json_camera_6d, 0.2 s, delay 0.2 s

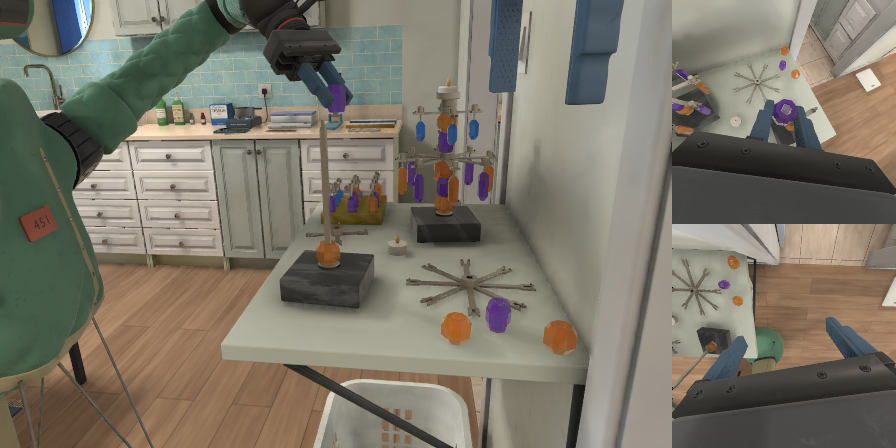R 145 -103 352, 3 95 32, 9 32 -94, 110. L -1 -192 737, 54 80 -26, -71 26 -65, 29. Base. Camera 345, -4 -95 -32
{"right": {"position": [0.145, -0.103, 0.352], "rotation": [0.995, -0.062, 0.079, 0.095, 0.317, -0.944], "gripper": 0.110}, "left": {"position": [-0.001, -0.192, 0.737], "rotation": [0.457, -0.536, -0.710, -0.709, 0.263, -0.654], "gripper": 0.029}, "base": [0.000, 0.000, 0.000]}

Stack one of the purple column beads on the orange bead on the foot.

{"right": {"position": [0.145, -0.104, 0.352], "rotation": [0.995, -0.064, 0.079, 0.095, 0.316, -0.944], "gripper": 0.110}, "left": {"position": [-0.022, -0.178, 0.685], "rotation": [0.512, -0.560, -0.651, -0.618, 0.286, -0.732], "gripper": 0.025}, "base": [0.000, 0.000, 0.000]}
